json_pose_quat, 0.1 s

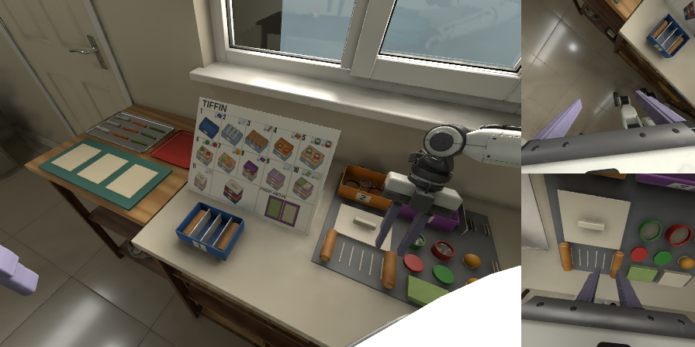R 273 -423 85, -21 29 -93, -77 -64 -2, 37. L 362 251 295, 0 0 -100, 0 -100 0, 128. Base. Head -24 44. Camera 145 -33 585, 66 -29 -69, -41 -91 0
{"right": {"position": [0.273, -0.423, 0.085], "rotation": [0.086, -0.892, 0.413, 0.160], "gripper": 0.037}, "left": {"position": [0.362, 0.251, 0.295], "rotation": [0.000, 1.000, 0.000, 0.000], "gripper": 0.128}, "base": [0.000, 0.000, 0.000], "head": [-0.418, 0.769]}

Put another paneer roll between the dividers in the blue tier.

{"right": {"position": [0.260, -0.440, 0.069], "rotation": [0.082, -0.891, 0.414, 0.168]}, "head": [-0.416, 0.768]}
